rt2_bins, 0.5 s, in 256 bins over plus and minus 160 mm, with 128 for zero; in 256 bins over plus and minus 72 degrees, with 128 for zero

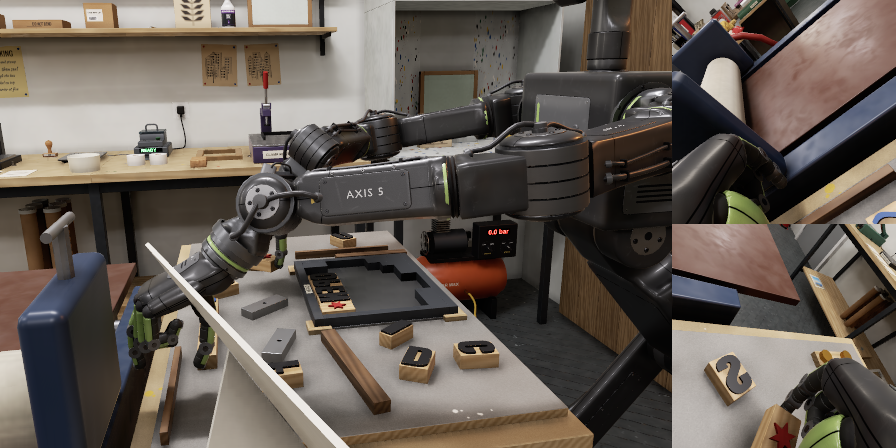R 611 -69 68, 0 0 -100, 75 -67 0, 30, tips 15 14 124, 16 75 126, 6 43 66, -10 40 59, -21 40 54. L 742 263 61, 12 -1 -99, -99 0 -12, 34, tips 15 -13 124, 15 -81 126, 6 -43 74, -10 -40 66, -21 -39 59. Base. Camera 657 906 386, -17 -95 -26, -98 18 -2

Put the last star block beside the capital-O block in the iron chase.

0 69 128 132 128 128 174 215 128 128 128 128 128 128 128 129 127 127 129 127 128 129 127 128 128 128 128 128 128 163 128 128 128 128 128 128 128 128 128 128 128 128 128 128 128 128 128 128
